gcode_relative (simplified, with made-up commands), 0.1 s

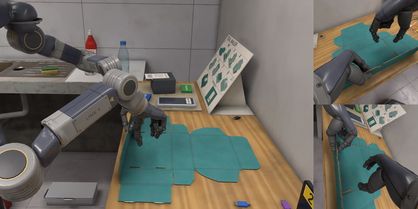R 527 -68 887, 1 0 -100, 65 76 1, 50, tips 15 13 124, 24 78 125, 6 79 125, -10 40 66, -21 39 60. L 468 46 852, -13 -42 -90, -99 13 8, 0, tips 16 -30 123, 22 -42 123, 5 -42 122, -10 -43 56, -22 -42 51. Base. Camera 550 -839 1335, 0 92 -40, 100 0 1

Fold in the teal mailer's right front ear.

T1 G91 G1 X-15.2 Y-15.1 Z3.8 A0.0 B0.1 C-2.5 S47.9
